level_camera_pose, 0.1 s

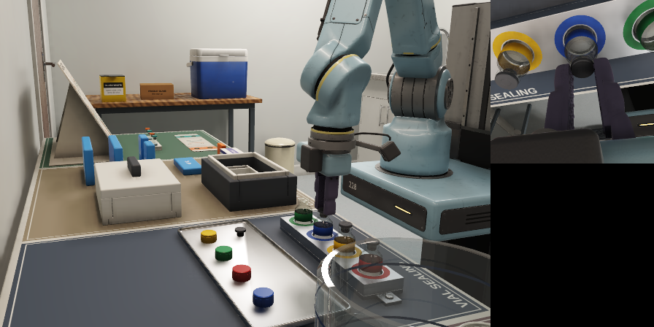R 128 234 707, -1 100 1, -33 -1 94, 17. Camera 308, 0 23 97, 100 -1 0
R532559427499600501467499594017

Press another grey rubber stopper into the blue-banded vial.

R532559427500600501466499594000
